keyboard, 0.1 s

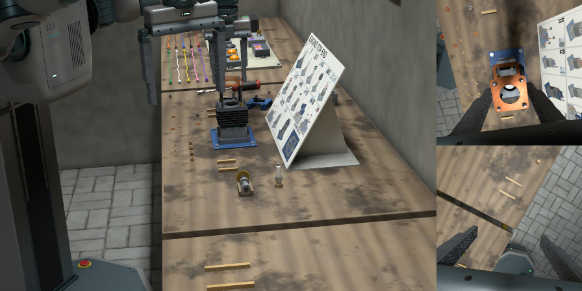R -81 385 1291, 0 100 1, -91 0 -40, 128. L 1 548 1946, 0 100 0, 100 0 8, 71. Base. Camera 734, -2 36 93, 100 6 0

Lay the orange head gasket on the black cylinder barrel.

L> f11 x3
